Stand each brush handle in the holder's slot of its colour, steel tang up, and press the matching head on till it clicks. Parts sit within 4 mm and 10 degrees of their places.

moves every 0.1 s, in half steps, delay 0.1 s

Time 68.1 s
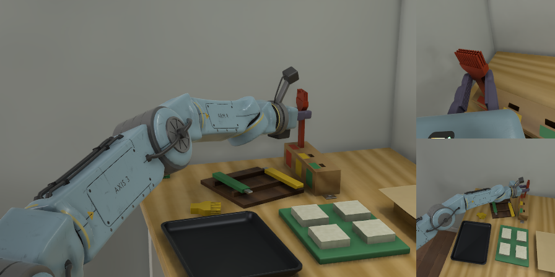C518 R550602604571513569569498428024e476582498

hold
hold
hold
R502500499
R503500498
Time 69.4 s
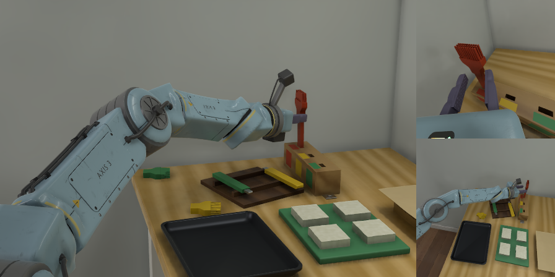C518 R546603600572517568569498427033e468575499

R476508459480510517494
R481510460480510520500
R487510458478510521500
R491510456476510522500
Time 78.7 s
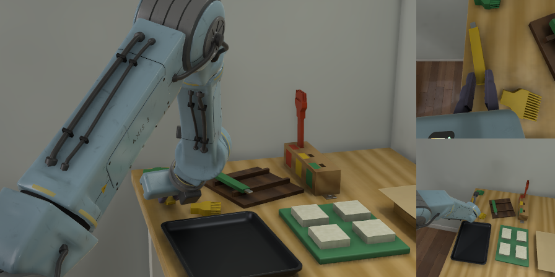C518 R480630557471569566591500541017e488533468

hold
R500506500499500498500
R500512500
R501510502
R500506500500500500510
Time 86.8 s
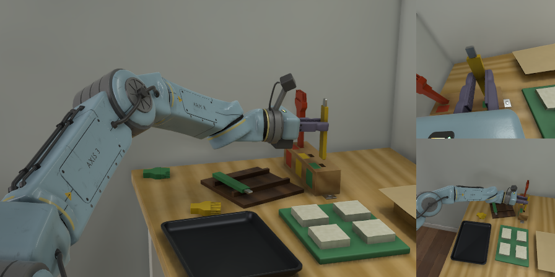C518 R555599574597508522522497403018e462568499

R499502498
hold
R500500500
hold
hold
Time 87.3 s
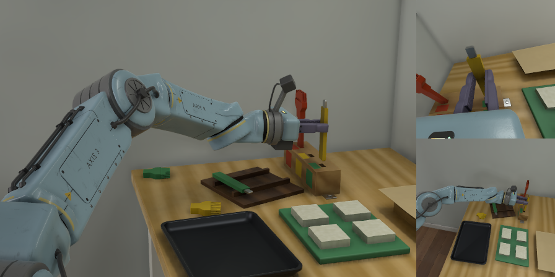C518 R555599574597508522522498403018e462568499

R500506500502498499500
R500510500
R500512500
R500514500
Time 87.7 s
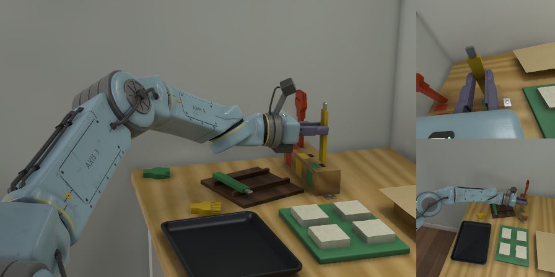C518 R555601574597508523523498403018e462569499

R498520501
R499526503
R500532500
R502534499
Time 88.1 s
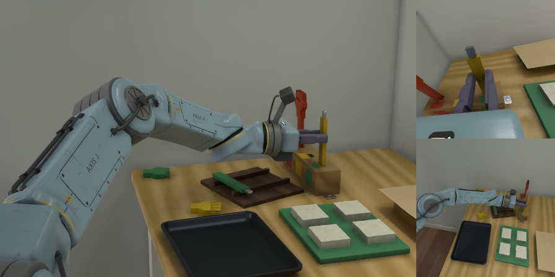C518 R555606574597508523523498403018e462572500

R500530500
R500524500
R500516500
R500510500
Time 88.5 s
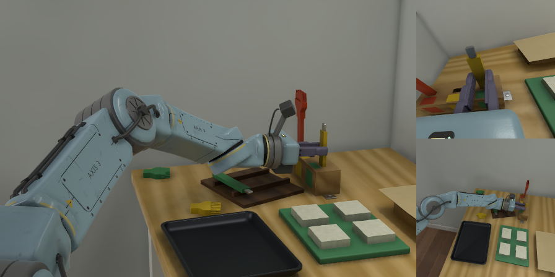C518 R555612574597507523523498403018e462576501

hold
hold
hold
R500500500500500500510
R500502500500500500509
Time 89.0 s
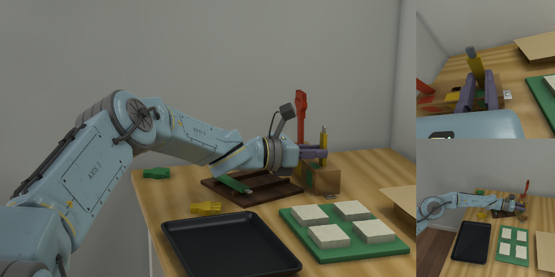C518 R555613574597508523523498403018e462577501

hold
hold
R502498499500498500500
R505498497500492500500
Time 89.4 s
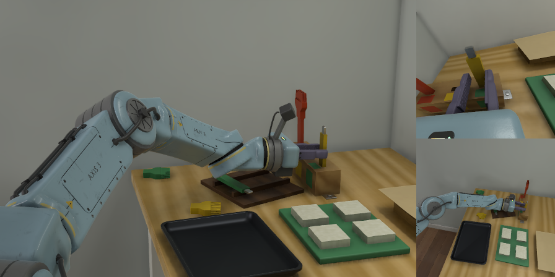C518 R555613574597508523523498403027e462577501

R508496497500482500500
R507494500502472499500e488468493
R506492501502468499500
R503494501500468500500
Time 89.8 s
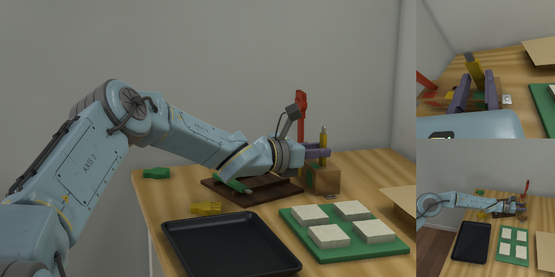C518 R556612574592507538538498408027e460573500

R502496503500472500500e491486497
R500498504501482502500
R499500506501490502500
R498500501500496500500
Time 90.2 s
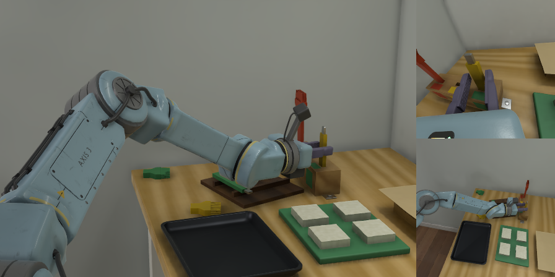C518 R557611575584508554554499416027e459569499

R500500500
hold
R500498500500500500473
hold
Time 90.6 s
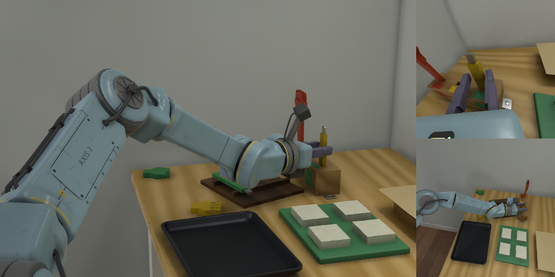C518 R557611575584508554554498416027e459569499

hold
R499500503
hold
R500500500
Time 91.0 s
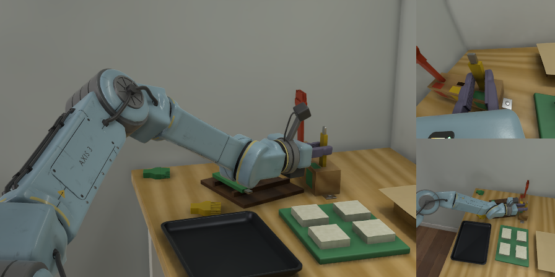C518 R556611575584508554554498416019e459568499

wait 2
R500492500
R501482502
R501470502
R500462500
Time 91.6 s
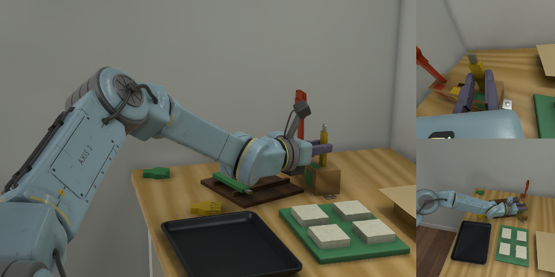C518 R556610575584508554554498416019e459567499

R500456500
R500456500
R498464504
R498472511
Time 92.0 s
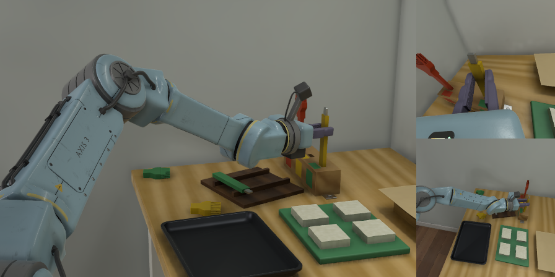C518 R557601575584508554554498416019e459562497

R494484528502498499500
R491494544
R488498555501496497500e503546515
R488502555
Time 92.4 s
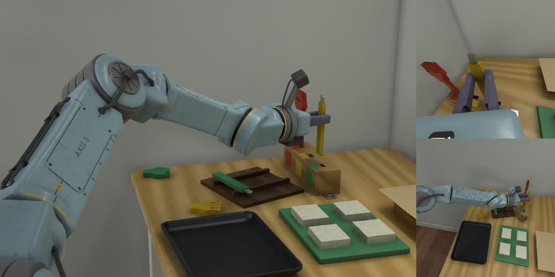C518 R555596581583507555555499416019e459564498

R489504543
R494504523500498500500
R498502511
R502504503
